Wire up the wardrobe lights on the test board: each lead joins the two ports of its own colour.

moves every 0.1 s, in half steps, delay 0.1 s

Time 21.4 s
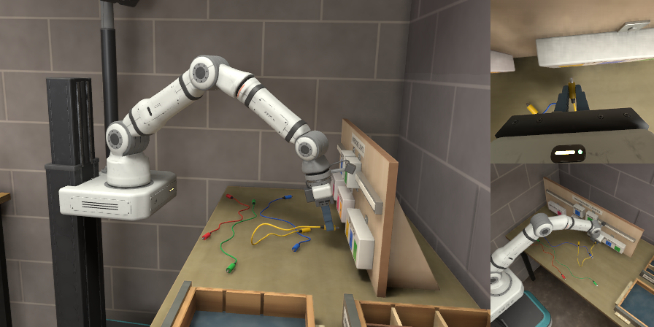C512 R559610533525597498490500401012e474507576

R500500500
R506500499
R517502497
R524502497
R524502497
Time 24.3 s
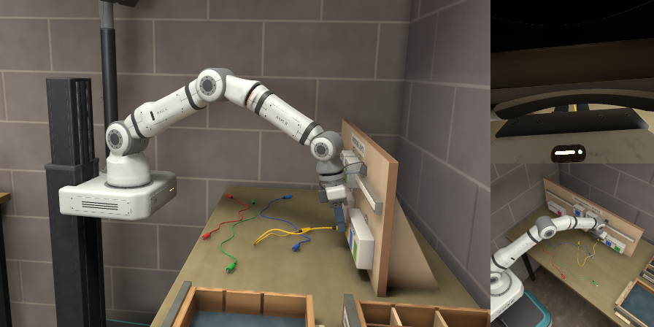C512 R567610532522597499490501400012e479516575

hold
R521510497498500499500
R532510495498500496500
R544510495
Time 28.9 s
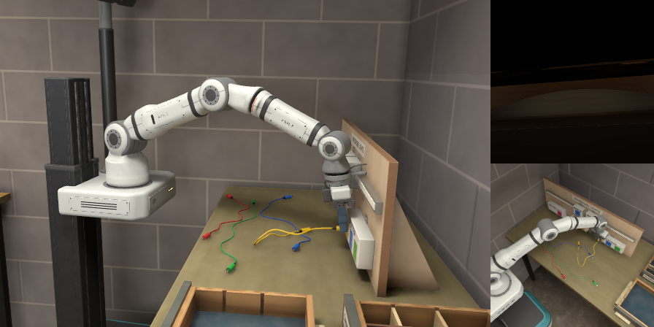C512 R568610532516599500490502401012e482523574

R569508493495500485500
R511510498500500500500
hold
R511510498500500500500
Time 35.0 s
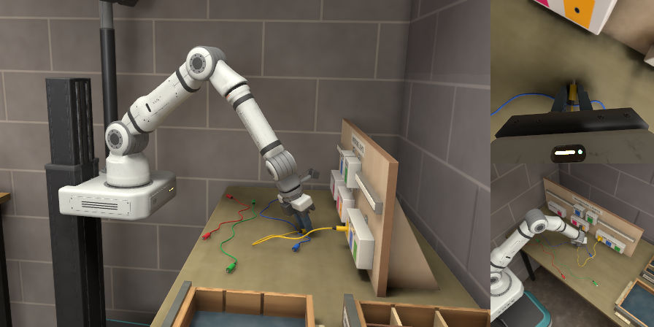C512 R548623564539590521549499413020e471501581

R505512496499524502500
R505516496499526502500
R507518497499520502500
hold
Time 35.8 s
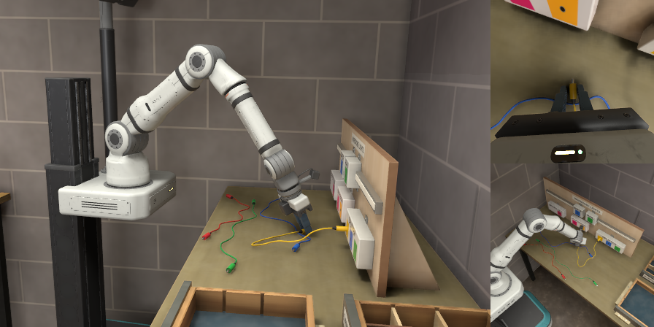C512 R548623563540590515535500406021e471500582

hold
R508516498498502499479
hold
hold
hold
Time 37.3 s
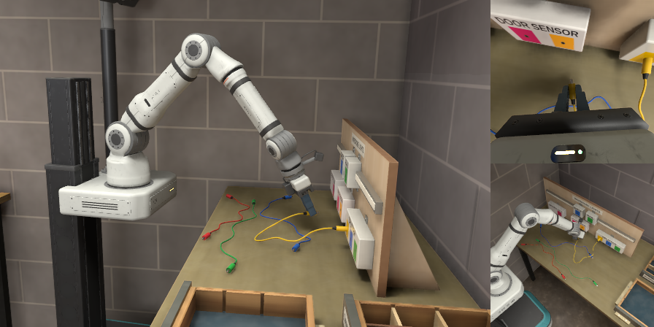C512 R552610567543590506515499401012e467491590

R537478531501528498500
R544492524502526501500
R547510516502524501500
R543524511501518503500
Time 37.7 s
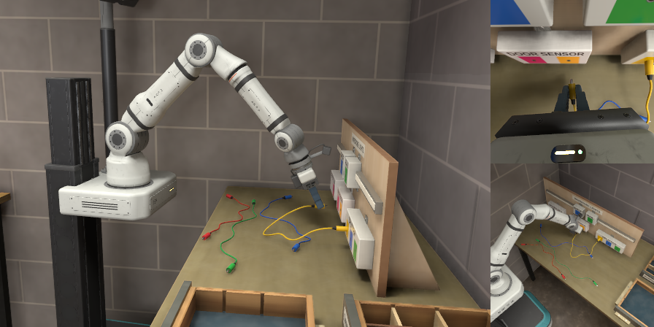C512 R560607573544590498497500400012e468491596

R532526509500512500500
R518516505
R506508502
hold
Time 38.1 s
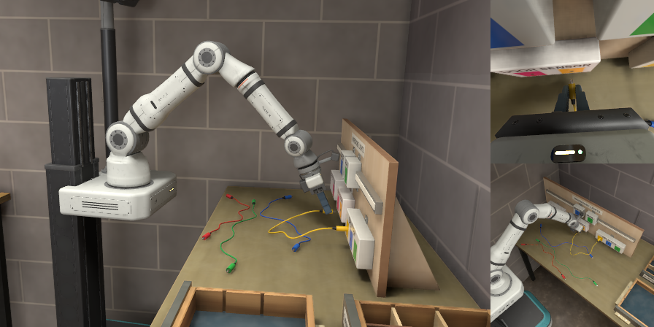C512 R566611575543590495490500401012e474496597

hold
hold
R508494498501500503500
R516488494
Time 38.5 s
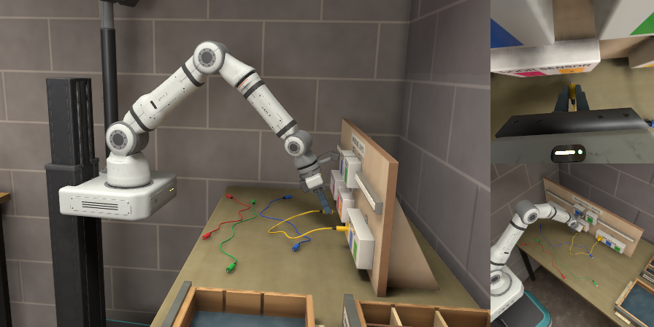C512 R566611575543590495490500401012e474496597

R519490493
R518496495
R516498498
R514500500
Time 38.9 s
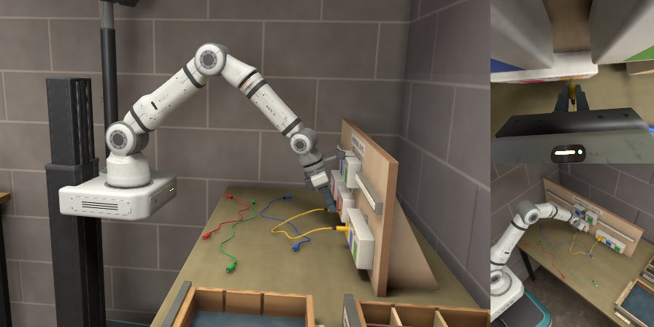C512 R570610574542591495490500401012e475497597

R513498499
hold
hold
R521500497
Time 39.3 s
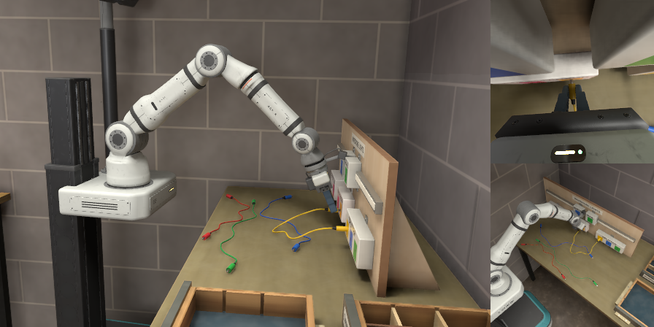C512 R570610574541591496490500401012e476498597

R528502497499500494500
R538502496498500492500
R541506496
R548506493499500490500
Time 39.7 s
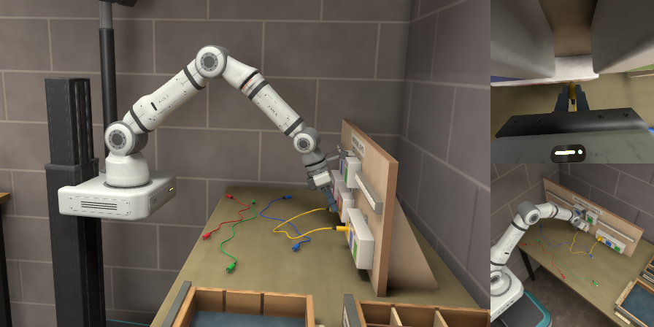C512 R571610574541591496490500401012e477499597

R552508494
R548508493
hold
R548508493497500491500
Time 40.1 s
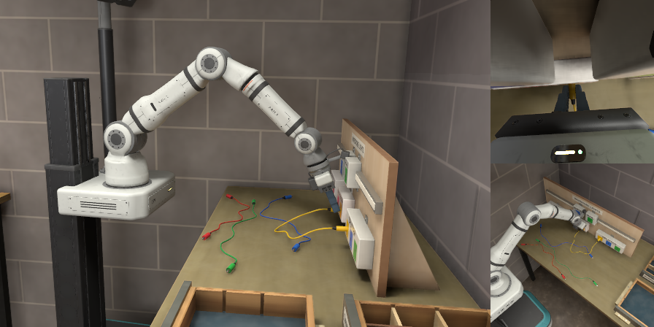C512 R572610573541591496490501401012e478501596

hold
hold
hold
R552508494
R558508492
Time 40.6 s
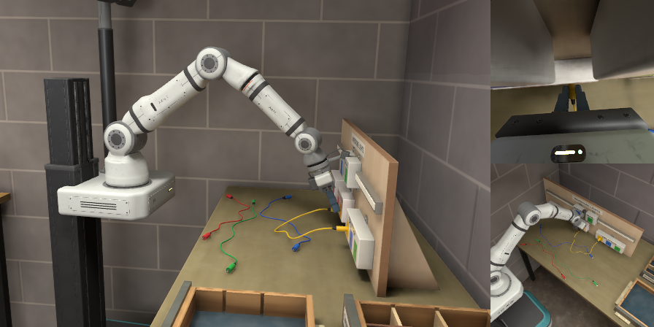C512 R572610573541591496490500401012e478501597

hold
R511510498500500500500
R511510498500500500500
hold
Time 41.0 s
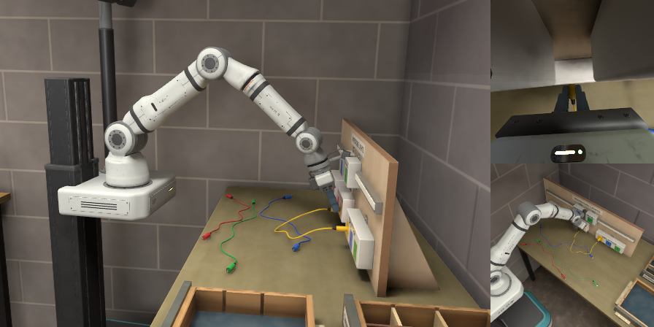C512 R572610573540592496490500401012e478501597

hold
hold
R524510497
R534508496499500497500
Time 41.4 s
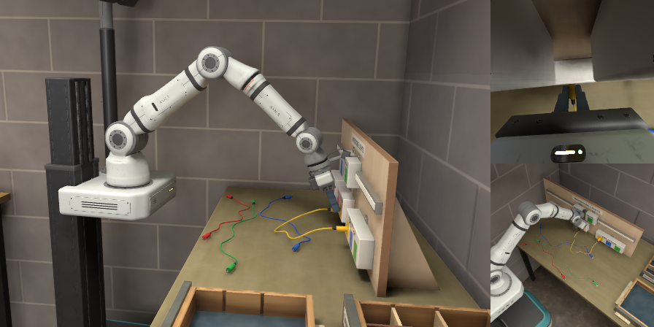C512 R572610573540592496490500401012e477500597

R545508494
R550508493
R553508492
hold
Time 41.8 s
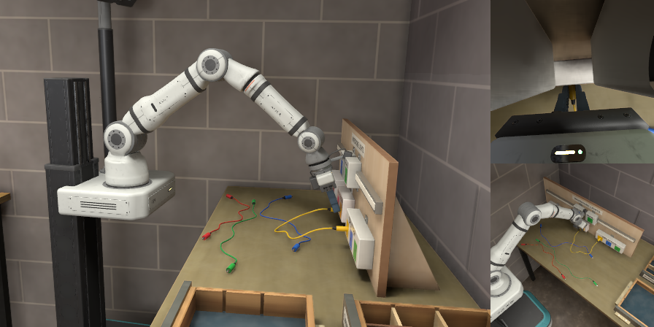C512 R572610573537593497490501401012e479502596

hold
R511510498499500502500
hold
R511510498500500500500
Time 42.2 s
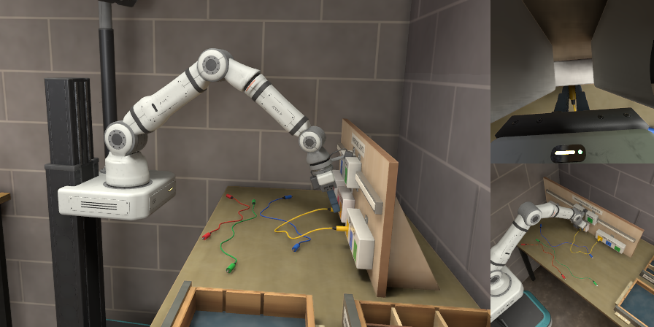C512 R572610573536593497490500401012e479502597

hold
hold
R524510497499500497500
R535510494499500494500
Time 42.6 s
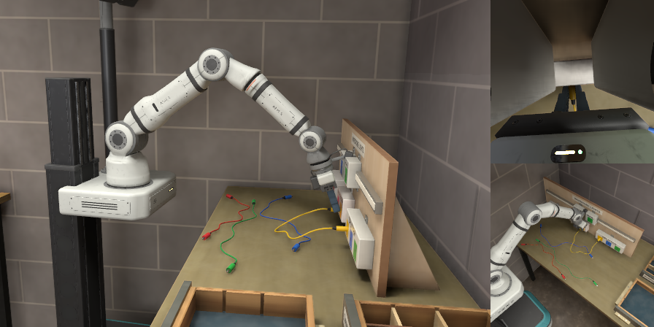C512 R572610573536593497490500401012e478501597

R548510493498500492500
R558510492498500489500
R569508490497500486500
R511512498501500503500
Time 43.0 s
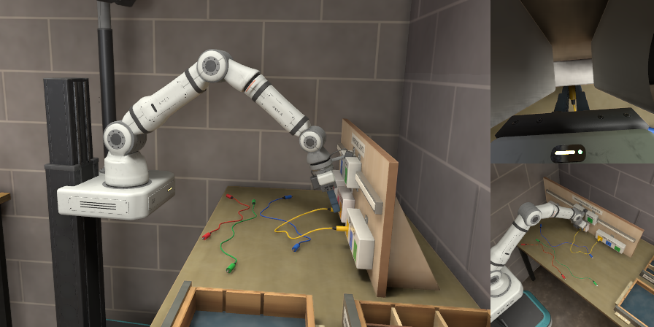C512 R572610573535594497490501401012e479503596

hold
hold
hold
hold
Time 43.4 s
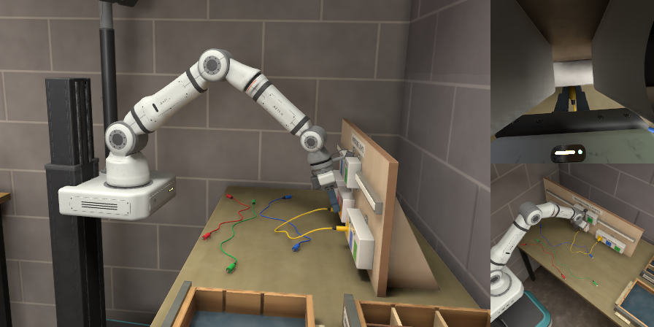C512 R572610573535594497490501401012e479502596

R527510496499500497500
R542510494499500494500
R558510492497500491500
R574510489496500488500
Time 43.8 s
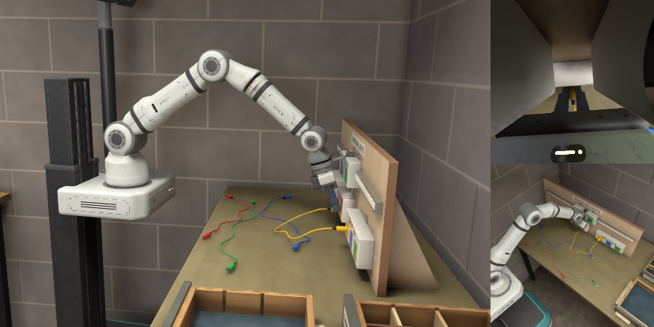C512 R572610573534594497490501401012e479503596

R511510498501500503500
R513512499
R511512498499500504500
hold
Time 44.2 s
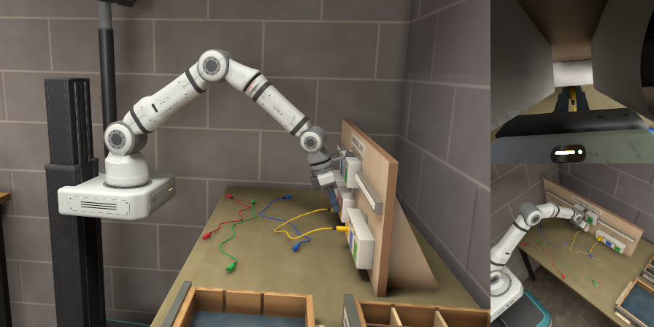C512 R572610573535594498490501400012e479502596

R513510499499500504500
R511510498
hold
R519510496499500502500
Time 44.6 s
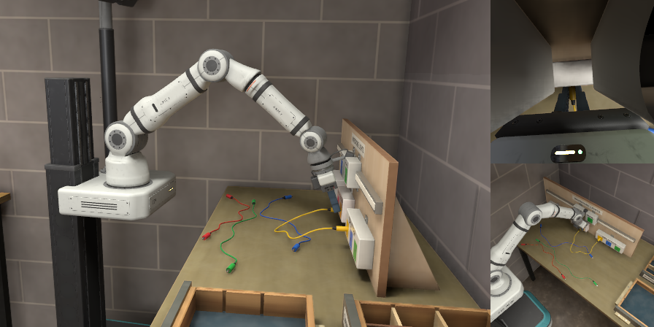C512 R572610573535594498490501400012e479502596

R531510497
R542510494498502499500
R555510493498502496500
R508508498501500503500
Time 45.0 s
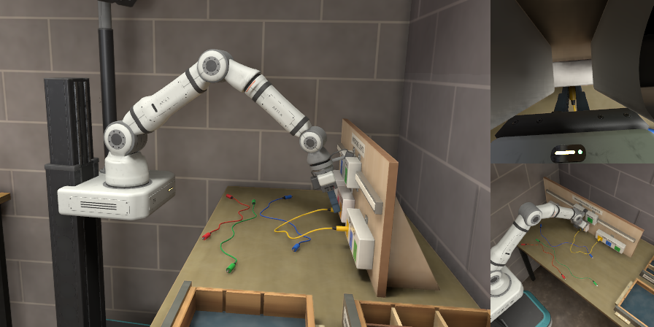C512 R572610573535594498490501400012e479502596

R507506500
R506504499
hold
hold
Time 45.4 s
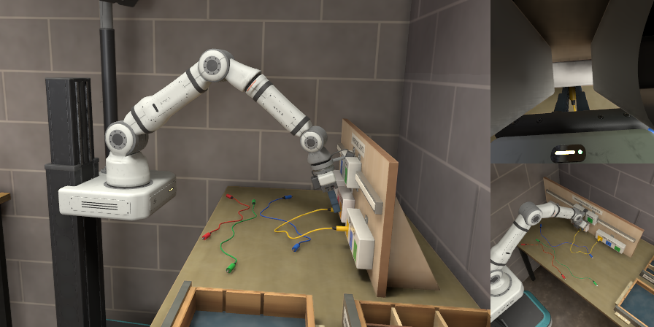C512 R572610573535594498491502400012e479502596

R521504497498500499500
R539504495498500496500
R556504491498502496500
R573504491497502493500
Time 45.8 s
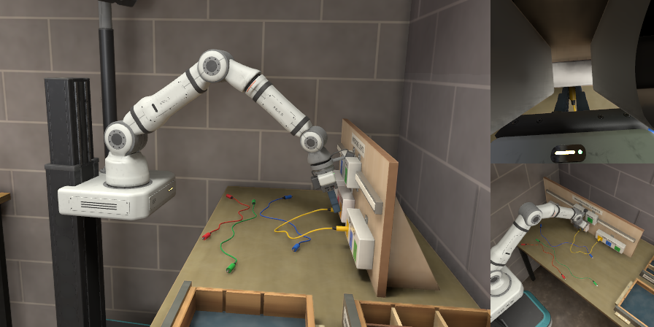C512 R572610573536593498491502400012e479502596

R508508498500500500500
R506506499500500500500
R506504499
hold
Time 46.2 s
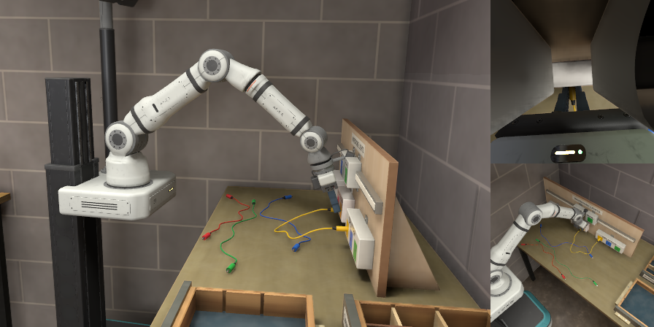C512 R572610573536593499491502400012e479502596

R506504499
R524504497498500499514
R584502488496502492500
R629502482494502487500
